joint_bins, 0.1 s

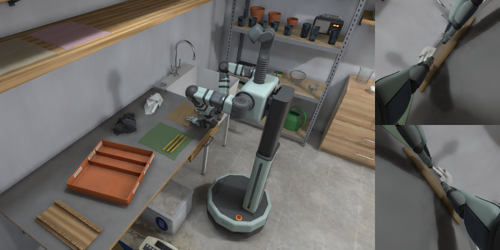R joints 92 5 27 119 15 83 -16, 425 -63 835, 38 8 -92, 90 19 39, 25, tips 47 87 62, 22 121 81, 4 129 86, -15 122 82. L joints 93 3 29 120 32 81 1, 422 73 836, 35 -8 -93, -91 19 -36, 25, tips 46 -87 62, 22 -121 81, 3 -128 86, -15 -122 82. Torso joints 794. Base. Camera -305 1377 2039, 41 -67 -62, -84 -54 3

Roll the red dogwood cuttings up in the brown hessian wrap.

128 127 128 127 128 128 128 79 128 128 128 128 128 128 128 128 128 128 128 128 128 127 127 127 127 128 129 78 128 128 128 128 128 128 128 128 128 128 128 128 128 128 128 128
